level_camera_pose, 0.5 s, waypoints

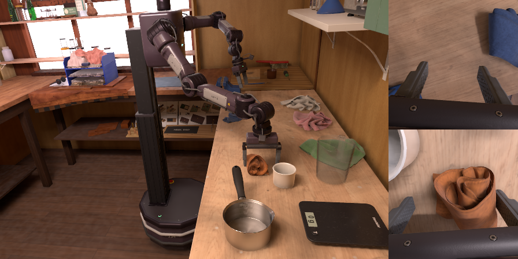R 214 596 954, 0 100 0, -99 0 11, 110. L 260 492 1677, 22 96 -14, -53 0 -85, 68. Base. Camera 1514, -3 42 91, 100 7 0
R553649489500600500401500511110 L565623669522596486447500415068 B500500500

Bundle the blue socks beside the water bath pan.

R561642488503600500401503512110
